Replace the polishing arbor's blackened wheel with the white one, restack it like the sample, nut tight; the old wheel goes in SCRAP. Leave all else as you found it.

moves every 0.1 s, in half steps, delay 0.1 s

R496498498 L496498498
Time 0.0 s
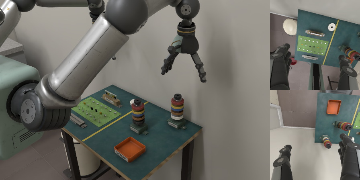C529 R541601463501600500419500559126t500425645i523574647m500574647r477574647e494531403 L455614554501600500580500440126t500576645i523426647m500426647r477426647e384540521

R496494498 L496494498
R497482500e501486507 L497484500e506488500
R497466500e502470509 L497468500e506472500
R496454498e499458508 L496456498e507462499
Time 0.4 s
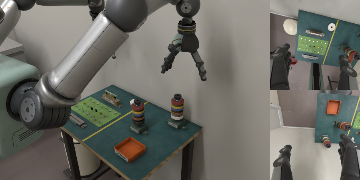C529 R542597463500600500419500559126t500425645i523574647m500574647r477574647e494528403 L455611554501600500580500440126t500576645i523426647m500426647r477426647e385537521

R496446498e496456511 L496446498e508460493
R496446501e498456513 L496446498e508458493
R496450501e499458511 L496452498e507460496
R497458500e501460507 L497460500e507464499
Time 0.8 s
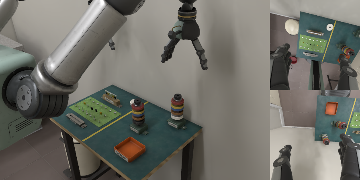C529 R541586463500600500419500559126t500425645i523574647m500574647r477574647e494518404 L455600554501600500580500441126t500576645i523426647m500426647r477426647e385527520

R497458500e502460506 L497460500e507464499
R496456498e501460507 L496458498e506462500
R496456498e501460507 L496458498e506462500
R496460498e502462506 L494460500e506464500
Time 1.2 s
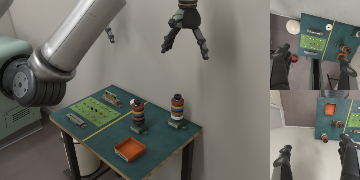C529 R541577463500600500419500559126t500425645i523574647m500574647r477574647e494508404 L455591554501600500580500440126t500576645i523426647m500426647r477426647e385518520

R497470500e507466502 L494470500e504468505
R497484500e508480503 L497484500e504482505
hold
hold
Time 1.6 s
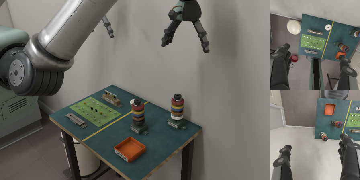C529 R541574463500600500419500559126t500425645i523574647m500574647r477574647e495504403 L455587554501600500580500440126t500576645i523426647m500426647r477426647e385513521

hold
hold
hold
Ri500503499r500503499
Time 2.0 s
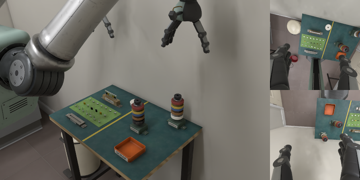C529 R541574463500600500419500559126t500425645i523574647m500574647r477574647e495504403 L455587554501600500580500440126t500576645i523426647m500426647r477426647e384513521

Ri500512495r500512495
Ri500518491r500518491
Ri500519489r500519489
Ri500518487r500518487
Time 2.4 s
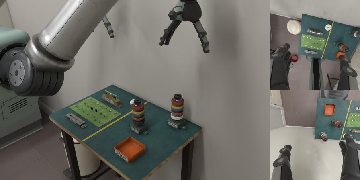C529 R542574463500600500419500559126t500425645i523589640m500574647r477589640e495504403 L455587554501600500580500440126t500576645i523426647m500426647r477426647e384513521

Ri500514489r500514489
Ri500509493r500509493
hold
Rt500501500 Lt500499500i500501500m500501500r500501500
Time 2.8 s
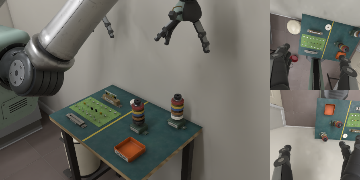C529 R542574463500600500419500559126t500424645i523603629m500574647r477603629e495504403 L455587554501600500580500440126t500576645i523426647m500426647r477426647e384513521

Rt500504500m500496500 L486506496t500496500i500504500m500504500r500504500
Rt500508500m500493500 L475520493t500492500i500508500m500508500r500508500
R494496500t500510500m500490500 L455542488t500490500i500510500m500510500r500510500
Rt500511500m500489500 L436562481t500489500i500511500m500511500r500511500e433508551
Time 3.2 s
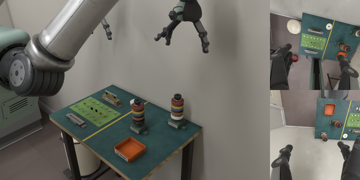C529 R542574463500600500419500559118t500431645i523603629m500567647r477603629e495504403 L451592553500600500580500441118t500569645i523434647m500434647r477434647e378513526

Rt500509500m500489500 L425572478t500491500i500511500m500511500r500511500
Rt500508500m500489500 L422574475t500492500i500511500m500511500r500511500
Rt500506499m500489499 L424576474t500494500i500511500m500511500r500511500
Rt500506499m500489499 L422580475t500494500i500511500m500511500r500511500
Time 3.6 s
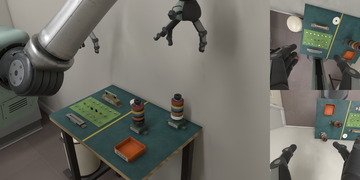C529 R541573463500600500419500559095t500441646i523603629m500554647r477603629e495504403 L435608548501600501580500441095t500559646i523447647m500447647r477447647e361517537

Rt500506500m500489500 L422578475t500493500i500504500m500504500r500504500
Rt500507500m500489500 L421576476498500501500t500492499i500504500m500504500r500504500
Rt500508500m500489500 L422576475t500491499i500503500m500503500r500503500
Rt500509500m500488500 L422578475t500499500
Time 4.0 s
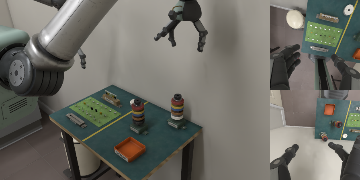C529 R541574463500600500419500559076t500447645i523603629m500541646r477603629e495504403 L419625543500600500580500441081t500552645i523453647m500453647r477453647e349525545

Rt500509500m500488500 L424576476t500502500i500500499m500500499r500500499
Rt500509500m500495500 L426572477t500500499i500501500m500501500r500501500e451552526
Rt500509500m500495500 L440558480t500495500e459558526
Rt500509500m500497500 L457542487t500488500i500506500m500506500r500506500e470546518
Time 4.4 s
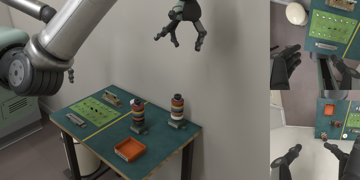C529 R541574463500600500419500559057t500457645i523603629m500532647r477603629e495504403 L404641539500600500580500441079t500551645i523454647m500454647r477454647e338536550

Rt500510500 L478520493t500499500i500501500m500501500r500501500
Rt500510500 L492506497t500499500
Rt500505499i500499501m500491498r500499501 Lt500501500
Rt500501500i500499500m500499500r500499500
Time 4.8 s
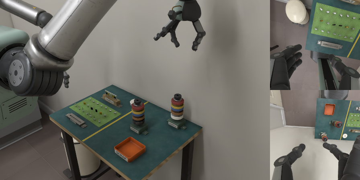C529 R541574463500600500419500559044t500466645i523603629m500528646r477603629e495504403 L401644538500600500580500441074t500547645i523456647m500456647r477456647e336538551

Rt500502499m500501500
Rt500503500i500501499m500504501r500501499
hold
R495496497i500502498r500502498 L496496498
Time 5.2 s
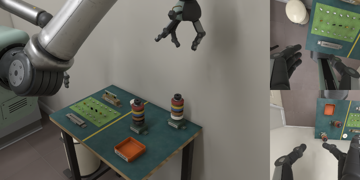C529 R541574463500600500419500559042t500468645i523600632m500528646r477600632e495504403 L401644538500600500580500441074t500547645i523456647m500456647r477456647e336538551

Ri500503497r500503497
Ri500503497r500503497
Ri500503497r500503497
hold
B501498498
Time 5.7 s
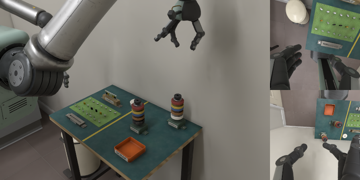C529 R541573463500600500419500559041t500469645i523599632m500529647r477599632e494504403 L401644538500600500580500441074t500547645i523456647m500456647r477456647e336538551

Ri500503498r500503498 B506489488
B512476475
Ri500504496r500504496 B517467466
Ri500502498r500502498 B517468467
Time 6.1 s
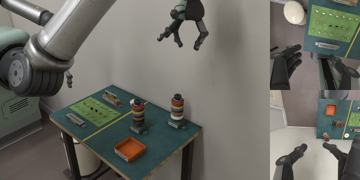C529 R548572455501600500422501563041t500469645i523601631m500529647r477601631e503504394 L412644536501600500578499437074t500547645i523456647m500456647r477456647e354538552

B512478477
hold
hold
hold
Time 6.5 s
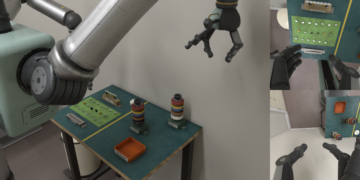C529 R563575442499600501426499567041t500469645i523602629m500529647r477602629e508503387 L431643531499600501574501432074t500547645i523456647m500456647r477456647e365538552

hold
hold
hold
hold
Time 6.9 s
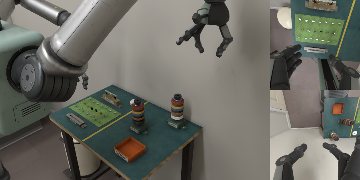C529 R559573444501600500426500567041t500469645i523602629m500529647r477602629e507504388 L428644532500600500574500433074t500547645i523456647m500456647r477456647e365538552

hold
hold
hold
hold
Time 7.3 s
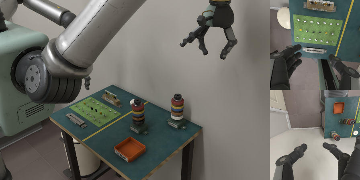C529 R560573443501600500426500567041t500469645i523602629m500529647r477602629e507503388 L428643532500600500574500433074t500547645i523456647m500456647r477456647e365538552

R503502500
R503504500503498500500
R498504501505496503500
R497506503508494503500
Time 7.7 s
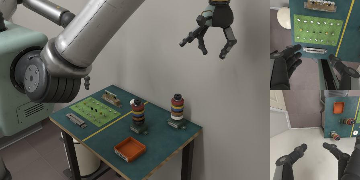C529 R560574443500600501425499566041t500469645i523602629m500529647r477602629e508504387 L429644532500600500574500433074t500547645i523456647m500456647r477456647e365538552

R500508506510492502500e505504493
R502510509511490504500e503504492
R501512510514488507500e508508488
R499514511517486507500e510512481
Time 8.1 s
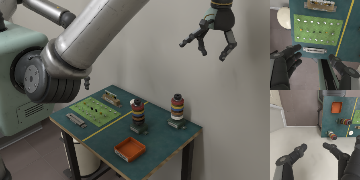C529 R561576445497600509421492561041t500469645i523602629m500529647r477602629e509505384 L428643532500600500574500433074t500547645i523456647m500456647r477456647e365538552

R499514511518484505500e509514476
R496514514521482506500e510516475
R493514517524480509500e512518471
R490514516526480509500e512520468
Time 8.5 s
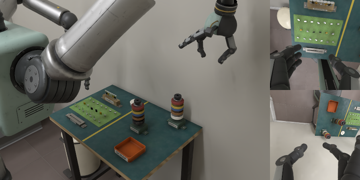C529 R560580449489597522415480549041t500469645i523602629m500529647r477602629e511508378 L429644532500600500574500433074t500547645i523456647m500456647r477456647e365538552

R486512517528478508500e512524465
R482512519529476509500e514528464
R477508520532474509500e515530463
R472504519535472509500e513532460
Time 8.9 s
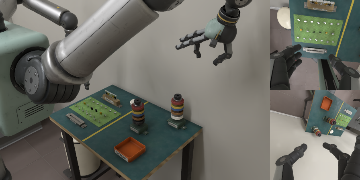C529 R558583453477590538410466528041t500469645i523602629m500529647r477602629e514514369 L429643532500600500574500433074t500547645i523456647m500456647r477456647e365538552

R465502517538470510500e511536458
R458498516540468510500e513540457
R455492513543468510500e513542457
R451488508545468509500e512546455
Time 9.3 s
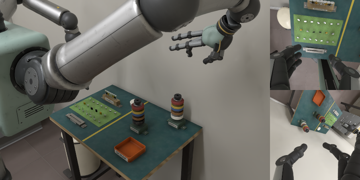C529 R550582458461574554410456495041t500469645i523602629m500529647r477602629e516521359 L429643532500600500574500433074t500547645i523456647m500456647r477456647e365538552

R449486499548470509500e510556451
R456486486547480515500e507568441
R477494470537500524500e500576436
R502508463518520532500e497582439
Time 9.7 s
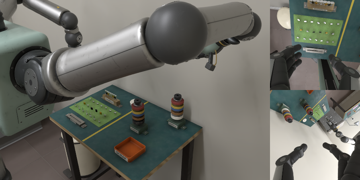C529 R540580456445549567418455465041t500469645i523602629m500529647r477602629e516535346 L429644532500600500574500433074t500547645i523456647m500456647r477456647e365538552

R516524467503532540500e495582446
R518534479494534548500e498580462
R512542492489532552500e500580473
R507548505486528554500
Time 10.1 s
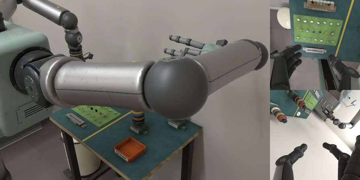C529 R544585451449531580430431482041t500469645i523602629m500529647r477602629e515552337 L429643532500600500574500433074t500547645i523456647m500456647r477456647e365538552

R498552515485524556500e508584493
R488556526482520555500e510582505
R478556538481516557500e512578514
R466556549478512557500e514574522
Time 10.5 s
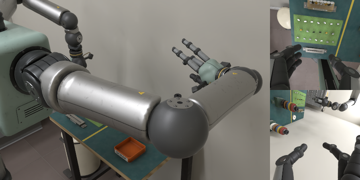C529 R544597456453520586464407502041t500469645i523602629m500529647r477602629e517570337 L429643532500600500574500433074t500547645i523456647m500456647r477456647e366538552

R455548564475506554500e520574538
R444544573474500552500e523566551
R432540580471496549500e527556561
R424536583467492545500e529546570
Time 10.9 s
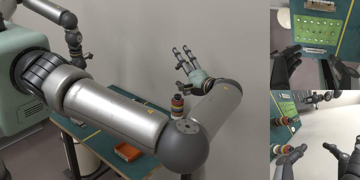C529 R535608470448516584504402521041t500469645i523602629m500529647r477602629e522584347 L429643532500600500574500433074t500547645i523456647m500456647r477456647e365538552

R415528582466490540500e529538576
R408524580462488536500e528526581
R404522576460486530500e528514587
R400520571459486523500e526506591
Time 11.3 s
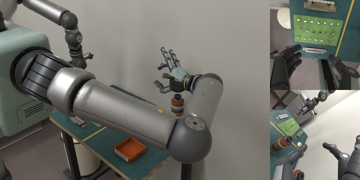C529 R516615488436520574529417547041t500469645i523602629m500529647r477602629e528589364 L429644532500600500574500433074t500547645i523456647m500456647r477456647e365538552

R399518561456486517500e523496594
R402518551454486511500e521484594
R409520542454488503500e518474593
R416522531455490497500e515468593
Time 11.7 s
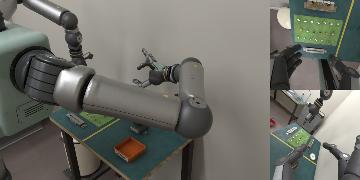C529 R495620500426533558532441574041t500469645i523602629m500529647r477602629e532587384 L429644532500600500574500433074t500547645i523456647m500456647r477456647e365538552

R423522522454492493500e509460590
R435524514454496487500e506452585
R448524508457498482500e500446579
R459526501460500479500e496442575
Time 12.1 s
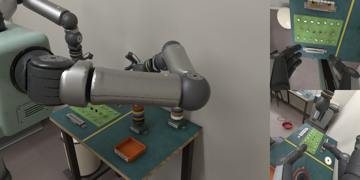C529 R480626505426555540525468591041t500469645i523602629m500529647r477602629e533577401 L428644532500600500574500433074t500547645i523456647m500456647r477456647e365538552

R473526497462504475500e491442569
R486522493465506472500e490438565
R496520490467508471500e486436560
R508518488471510470500e482438553
